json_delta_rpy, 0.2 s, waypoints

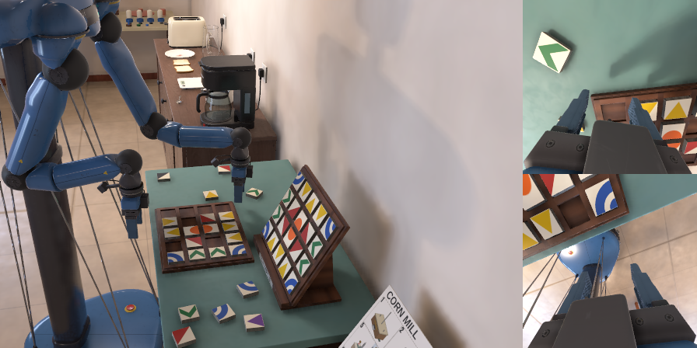R 220 -222 132, 0 0 -100, 0 -100 0, 66. L 537 85 69, 0 -1 -100, -11 -99 1, 66. Base. Camera 521 -1541 1059, 5 87 -49, 100 -3 4

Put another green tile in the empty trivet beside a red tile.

{"right": {"position": {"x": -0.4, "y": -0.4, "z": -0.5}}, "left": {"position": {"x": 53.3, "y": 93.2, "z": -10.0}, "rotation": {"roll": 0.0, "pitch": 0.1, "yaw": -21.2}}, "base": {"forward": 0.0, "left": -0.1, "turn_left": 0.1}}
